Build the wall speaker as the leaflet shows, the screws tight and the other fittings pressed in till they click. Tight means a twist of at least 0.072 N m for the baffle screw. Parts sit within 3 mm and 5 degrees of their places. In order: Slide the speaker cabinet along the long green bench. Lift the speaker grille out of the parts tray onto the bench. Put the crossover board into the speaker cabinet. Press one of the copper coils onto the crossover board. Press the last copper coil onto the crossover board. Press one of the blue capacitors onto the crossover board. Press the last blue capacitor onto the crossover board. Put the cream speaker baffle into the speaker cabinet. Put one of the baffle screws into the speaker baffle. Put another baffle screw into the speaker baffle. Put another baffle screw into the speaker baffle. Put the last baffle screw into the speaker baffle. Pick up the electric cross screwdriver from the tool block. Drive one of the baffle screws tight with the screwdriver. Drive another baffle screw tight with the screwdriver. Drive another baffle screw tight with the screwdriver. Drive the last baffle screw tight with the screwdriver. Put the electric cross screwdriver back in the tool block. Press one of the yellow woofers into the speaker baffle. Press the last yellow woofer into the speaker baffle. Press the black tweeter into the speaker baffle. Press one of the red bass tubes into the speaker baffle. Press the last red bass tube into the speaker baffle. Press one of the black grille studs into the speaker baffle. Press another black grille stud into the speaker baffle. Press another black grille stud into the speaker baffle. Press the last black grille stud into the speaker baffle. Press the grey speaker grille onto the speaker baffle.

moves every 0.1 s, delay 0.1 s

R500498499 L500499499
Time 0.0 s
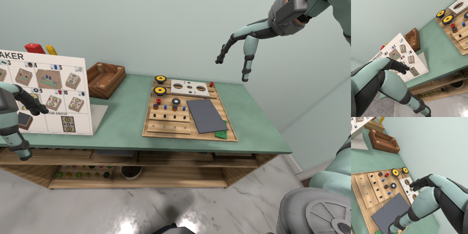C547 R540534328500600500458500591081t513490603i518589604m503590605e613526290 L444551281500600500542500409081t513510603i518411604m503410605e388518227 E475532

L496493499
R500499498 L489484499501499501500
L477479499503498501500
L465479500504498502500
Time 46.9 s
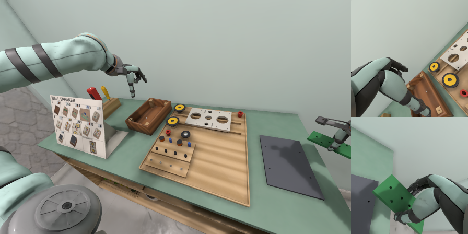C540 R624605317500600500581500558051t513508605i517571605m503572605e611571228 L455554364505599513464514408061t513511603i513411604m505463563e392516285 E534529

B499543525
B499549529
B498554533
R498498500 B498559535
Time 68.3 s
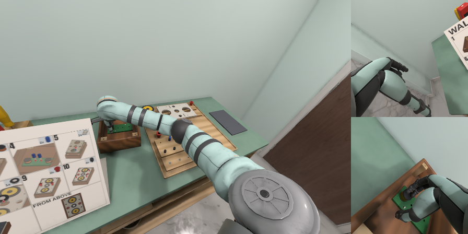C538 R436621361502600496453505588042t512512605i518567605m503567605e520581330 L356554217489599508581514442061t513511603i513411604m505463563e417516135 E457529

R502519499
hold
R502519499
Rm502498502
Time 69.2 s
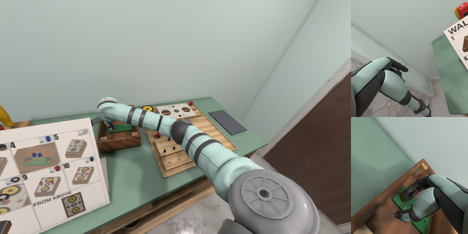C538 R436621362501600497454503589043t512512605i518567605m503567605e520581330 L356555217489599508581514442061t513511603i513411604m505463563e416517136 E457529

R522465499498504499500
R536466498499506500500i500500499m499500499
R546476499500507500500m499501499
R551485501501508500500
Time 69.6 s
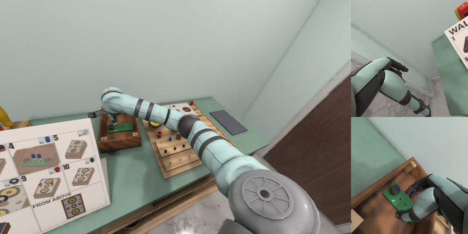C539 R446610360502600495459506591041t512512605i518566606m504566606e529576333 L356554216489599508581514442061t513511603i513411604m505463563e418516134 E457529

R551491502501509500500
R551495501500510499500
R552497500500509499500
R552498500500509500500
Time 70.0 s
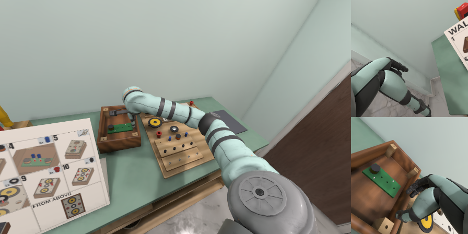C539 R467606361501600496471504596042t512512605i518566605m504567605e548574336 L356554216489599508581514442061t513511603i513411604m505463563e417516135 E457529

R553500500500510500500
R553502501501509499500
R552503501501509499500
R551504501501510500500
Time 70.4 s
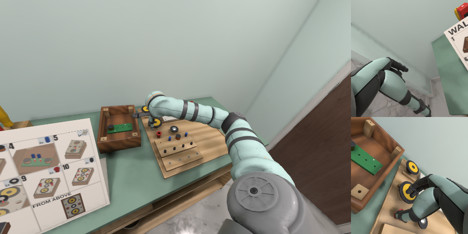C539 R490606362500600498484502599042t512512605i518566605m504567605e569568335 L356554217489599508581514442061t513511603i513411604m505463563e417516135 E457529

R551505500501509500500
R550508500500509500500
R546511500500508500500
R534514500501506499500
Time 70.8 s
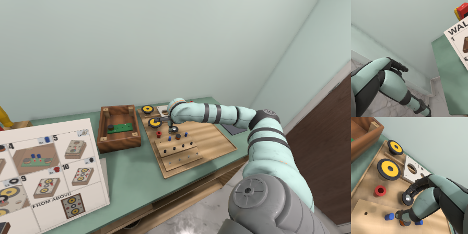C539 R512610362499600499498501600042t512512605i518566605m504567605e587557327 L356554217489599508581514442061t513511603i513411604m505463563e417516135 E457529

R521515500500504499500
R510510500500502500500
hold
hold
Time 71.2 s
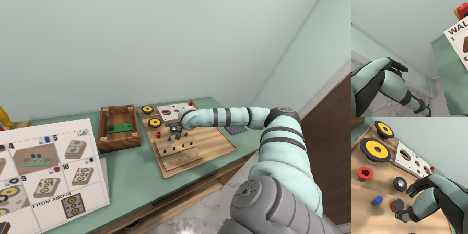C539 R523616362500600500505500600042t512512605i518566605m504567605e593551324 L356554217489599508581514442061t513511603i513411604m505463563e416516135 E457529

hold
R501507500
R501516500
R500517500
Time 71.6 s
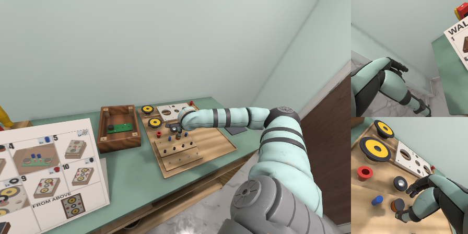C539 R523617363500600500505500600042t512512605i518566605m504567605e593552324 L356554217489599508581514442061t513511603i513411604m505463563e417516135 E457529

R500514500
R501507499501500499500
hold
hold
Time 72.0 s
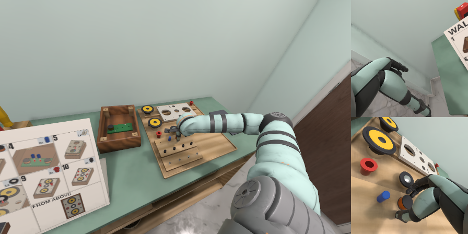C539 R523623363500600500505500600042t512512605i518566605m504567605e592558324 L356554217489599508581514442061t513511603i513411604m505463563e417516135 E457529

hold
Rt500503500i500497500m500497500
R500500500t500505500i500495500m500495500
Rt500505500i500495500m500495500
Rt500505500i500495500m500495500
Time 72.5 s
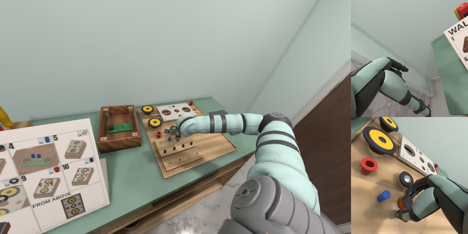C539 R523624363501600501505499600037t512514605i518564605m504564605e592558324 L356554217489599508581514442061t513511603i513411604m505463563e417516135 E457529

Rt500505500i500495500m500495500
Rt500505500i500495500m500495500
Rt500505500i500495500m500495500
Rt500506500i500495500m500495500
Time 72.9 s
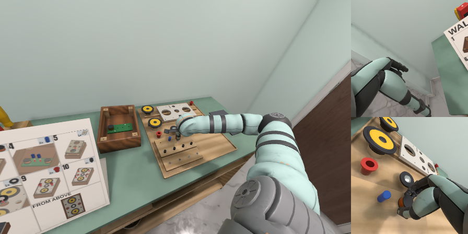C539 R522624363501600501505499600025t513520605i518557605m504558605e592558324 L356554217489599508581514442061t513511603i513411604m505463563e417516135 E457529

Rt500501500i500499500m500497500
Rt500505498i500498499m500499499
Rt501509497i500495498m500498498
Rt501513497i499493498m500497499
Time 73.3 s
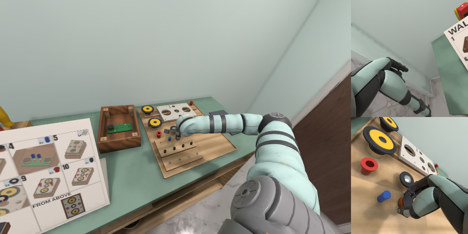C539 R522624363501600501505499600021t513522605i518555605m504556605e592558324 L356554217489599508581514442061t513511603i513411604m505463563e417516135 E457529

Rt501511497m500496499
hold
Ri500493498
hold
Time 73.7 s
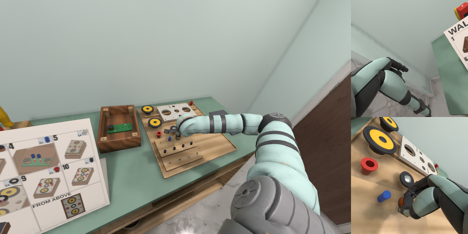C539 R522624363501600501505499600020t513523604i517555605m503556605e592558324 L356554217489599508581514442061t513511603i513411604m505463563e417516135 E457529

hold
R500487499
R496475500500499500500
R481471503500495500500
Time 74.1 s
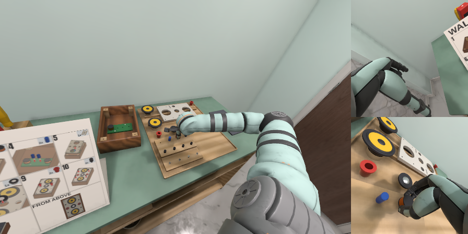C539 R521619363500600501504499600020t513523604i518555605m503556605e592555324 L356554217489599508581514442061t513511603i513411604m505463563e417516135 E457529

R466473506500492500500
R457478508500491500500
R453483508500490501500
R452485507500489501500
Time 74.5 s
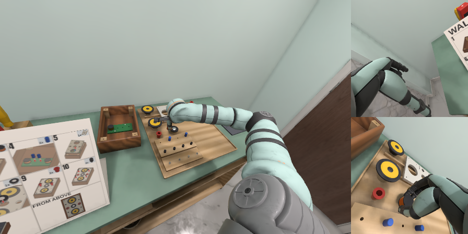C539 R506610366501600500493500600020t513523604i518555605m503556605e584561329 L356554217489599508581514442061t513511603i513411604m505463563e416516135 E457529

R452485507500489500500
R452485507500489501500
R451485508501489501500
R451486508501489501500
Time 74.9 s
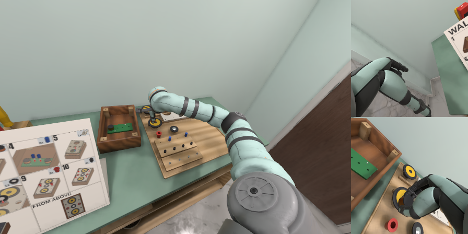C539 R484604369500600499476501597020t513523604i518555605m503556605e566569335 L356554217489599508581514442061t513511603i513411604m505463563e417516135 E457529

R452487508500489501500
R453495508500490501500
R455505508501490501500
R466522506501492501500
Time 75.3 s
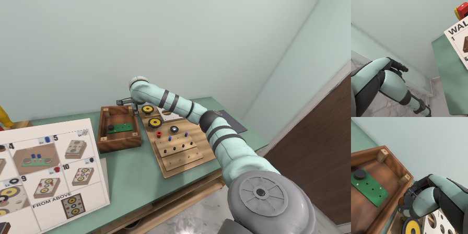C539 R462601373501600499460501592020t513523604i518555605m503556605e546572337 L356554217489599508581514442061t513511603i513411604m505463563e417516135 E457529

R479536504501495501500
R492536502
R500529500
R502516500
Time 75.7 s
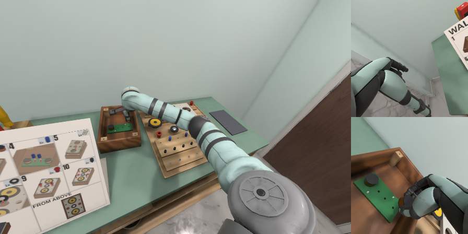C539 R454615374501600500454501589020t513523604i518555605m503556605e537578334 L356554216489599508581514442061t513511603i513411604m505463563e417516135 E457529

hold
hold
hold
R501505500
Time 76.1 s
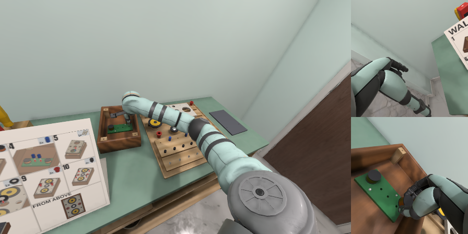C539 R454618374500600500454500589020t513523604i518555605m503556605e537580334 L356554216489599508581514442061t513511603i513411604m505463563e417516135 E457529

R501511501
R501510500
R502507499
R502503500
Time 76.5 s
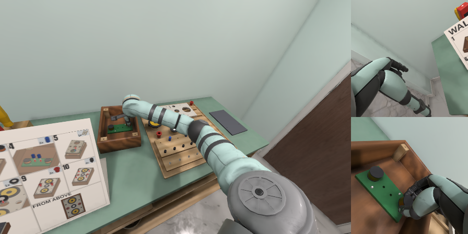C539 R454622374500600500454500589020t513523604i518555605m503556605e537582333 L356554216489599508581514442061t513511603i513411604m505463563e417516135 E457529

hold
hold
R501500499501500500500
R501502499
R501503499
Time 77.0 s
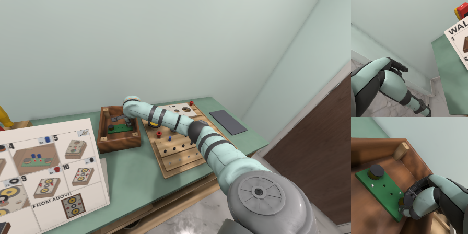C539 R454623374500600501454500589020t513523604i518555605m503556605e537583333 L356554216489599508581514442061t513511603i513411604m505463563e417516135 E457529

R501503500
Rt500510498m500495498
hold
hold
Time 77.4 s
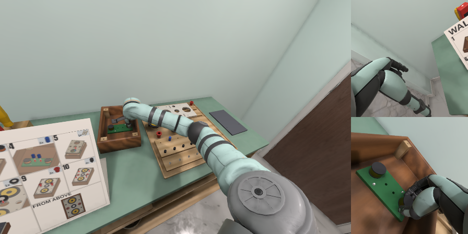C539 R454625374500600501454499589020t513523604i518555605m503556605e537583333 L356554216489599508581514442061t513511603i513411604m505463563e417516135 E457529

Rt500505499i500497499m500498499
Rt501500500i500501500m500500501
Rt500499500m500501500
Rt500499500i500502500m500502500
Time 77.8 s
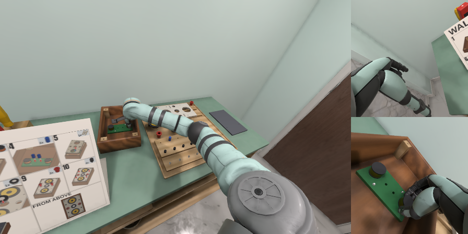C539 R454625374500600501454499589021t512522605i518555605m503556605e537583333 L356554216489599508581514442061t513511603i513411604m505463563e417516135 E457529

R501499499t500498500i500502500m500503500
Rt500498500i500503500m500503500
Rt500492500i500508500m500508500
Rt500492500i500508500m500508500
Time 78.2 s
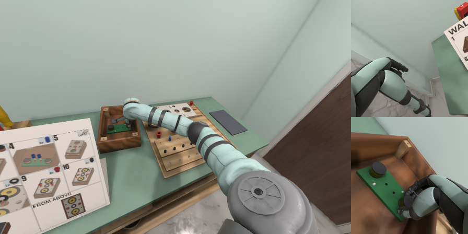C539 R454625374500600501454499589027t512519605i518559605m503559605e537584333 L356554216489599508581514442061t513511603i513411604m505463563e417516135 E457529

Ri500506500
hold
hold
hold
R501494500
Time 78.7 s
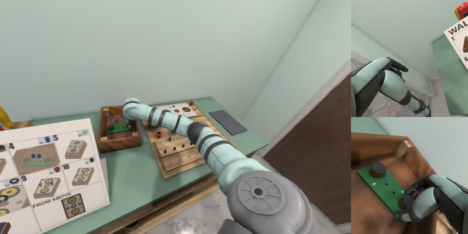C539 R454625374500600501454499589042t512512605i518566605m503567606e537584333 L356554216489599508581514442061t513511603i513411604m505463563e417516135 E457529

R501487500
R503485497499499500500
R505489492498499499500
R507494488497500498500
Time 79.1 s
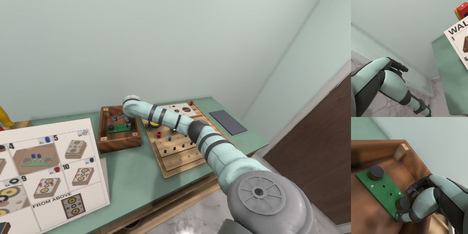C539 R454621374500600500454500589042t512512605i518566605m503567606e538582333 L356554216489599508581514442061t513511603i513411604m505463563e417516135 E457529

R508498486495500498500
R507502490
R504505495498500499500
R502508498
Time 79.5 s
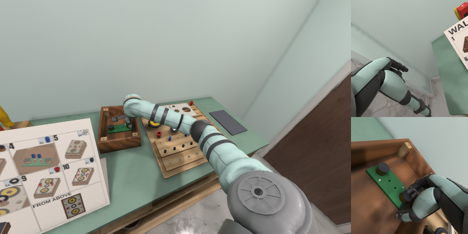C539 R457620369502600495454505588042t512512605i518566605m503567605e540582334 L356554216489599508581514442061t513511603i513411604m505463563e417516135 E457529

R501512499
R502515499
R502518499i500501501m501498501
R502520500
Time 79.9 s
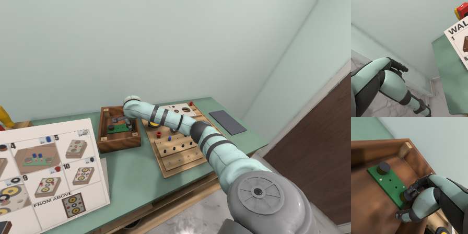C538 R456621370502600496454504588043t512512605i518566605m503568604e539583334 L356555217489599508581514443061t513511603i513411604m505463563e416517136 E457529

Rm501497501
hold
Rm501497502
hold
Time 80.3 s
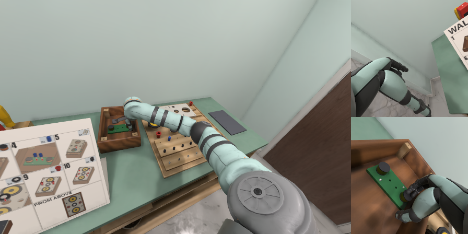C538 R456622371501600498454502589042t512512605i518566605m503567604e539584335 L355555217489599508581514443061t513511603i513411604m505463563e415517137 E457529

R502514499
R502505499e498496502
R502497499i499503501
R502488499
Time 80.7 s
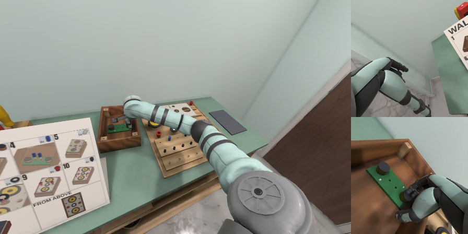C539 R457621370502600497454504589042t512512605i518566606m504567605e540582334 L356555217489599508581514442061t513511603i513411604m505463563e416516136 E457529

R502485498
R502489497i500499500m500500499
R502495498m499502499
Ri501499499
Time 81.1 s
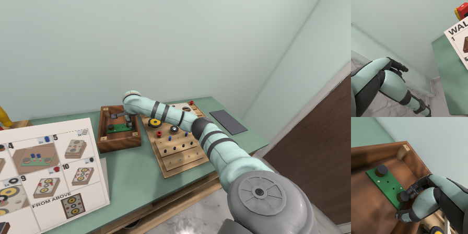C539 R457616368503600495454506588042t512512605i517568606m504565606e540579335 L356554216489599508581514442061t513511603i513411604m505463563e417516135 E457529

hold
hold
hold
R502500500
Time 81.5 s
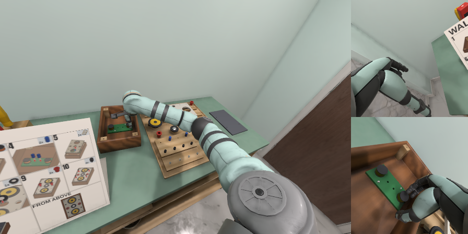C539 R457617368503600494454507588043t512512605i518567605m503567605e540579334 L356554216489599508581514442061t513511603i513411604m505463563e417516135 E457529

hold
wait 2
Ri500501501
Rt500495501i500506502m500503501
Rt500487501i501514501m501511501
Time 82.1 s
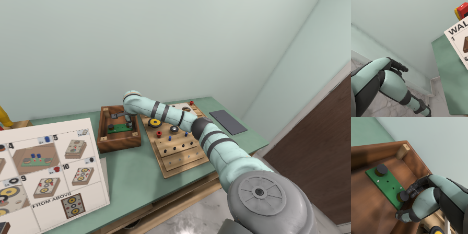C539 R457617369503600494454507588044t512512605i518568606m503567605e540579334 L356554216489599508581514442061t513511603i513411604m505463563e417516135 E457529

Rt500481499i502517499m502518500
Rt501483497i502515497m502518499
Ri501508498m501512499
Rt500495499
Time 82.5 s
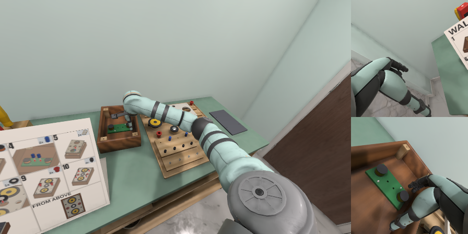C539 R457617369503600494454507588081t513492604i520587605m505586606e540579334 L356554216489599508581514442061t513511603i513411604m505463563e417516135 E457529

hold
hold
R504486499t500511502i500495501m500495500
R508474498t500514502i500489501m500489500
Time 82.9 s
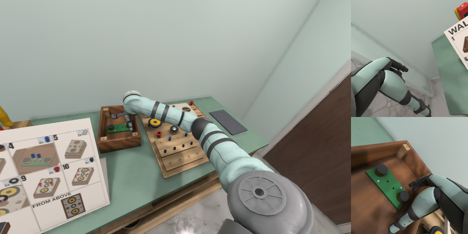C539 R458616368504600494454507588081t512489603i520589604m505589605e540579334 L356554216489599508581514442061t513511603i513411604m505463563e417516135 E457529

R519466495501500501500t500512501i500487501m500489500
R530464493t500509500i500489500m500489500
R540470491501500501500i500490500m500488500
R548480489i500490500m500488500
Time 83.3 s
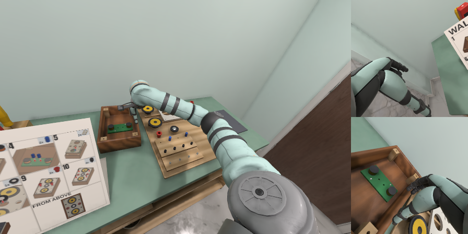C539 R467602367502600496454505588057t512505607i520573606m505575606e548573337 L356554216489599508581514442061t513511603i513411604m505463563e417516135 E457529

R551491488501501500500t500501498i500489500m500488500
R552501488501501500500t500507499i500495499m500495499
R552508488t500510500i500494500m500494500
R551514489500500500500t500511500
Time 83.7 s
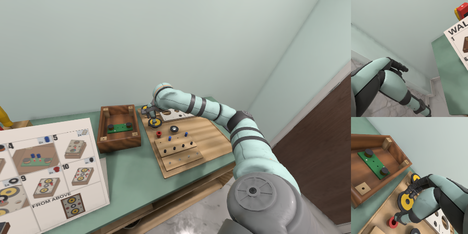C539 R489600362501600498454502589041t513510604i520563605m505563605e571566334 L356554216489599508581514442061t513511603i513411604m505463563e417516135 E457529

R548519489501500501500t501511499i499492499m500493499
R544522489t500501500i500499500m500499500
R531523492t500503500i500499500m500499500
R518521495500500500500t500499500i500503500m500502500
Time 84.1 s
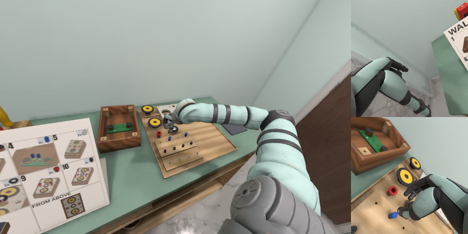C539 R509609358500600500454500589027t513519604i520558605m505558605e592555324 L356554217489599508581514442061t513511603i513411604m505463563e417516135 E457529

R508512498
R503503499
hold
hold
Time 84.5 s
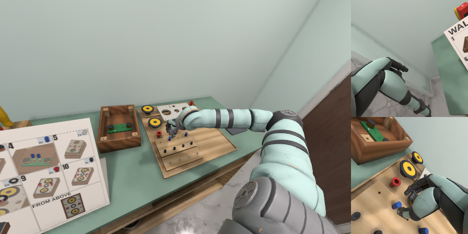C539 R512614357500600500454500589029t513519604i520560605m505560605e595553322 L356554217489599508581514442061t513511603i513411604m505463563e417516135 E457529

hold
hold
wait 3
R501504500501500500500
R501511500
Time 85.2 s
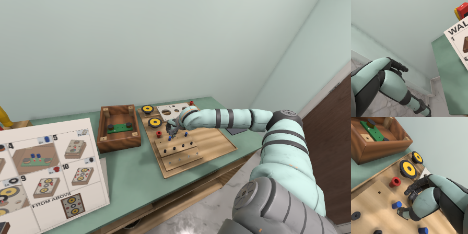C539 R512614357500600500454500589029t513519604i520560605m505560605e595553322 L356554217489599508581514442061t513511603i513411604m505463563e417516135 E457529

R501512499
R501511499
R500510499
R500509499
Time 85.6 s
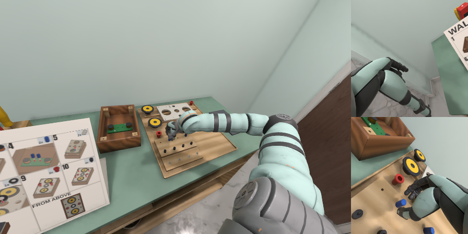C539 R512620357500600500454500589029t513519604i520560605m505560605e595558322 L356554217489599508581514442061t513511603i513411604m505463563e417516135 E457529

hold
R501500499
hold
hold
R501499500t500505500i500496500m500496500
